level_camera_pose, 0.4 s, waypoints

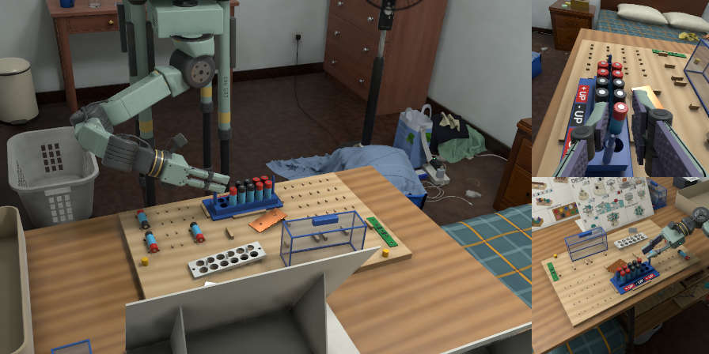R -86 717 1133, 88 40 23, 32 -17 -93, 23. Base. Camera 833, 2 53 85, 100 -4 0
R479679533588540523532483407023 B500500500

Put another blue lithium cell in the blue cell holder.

R467674531569565530563465430023
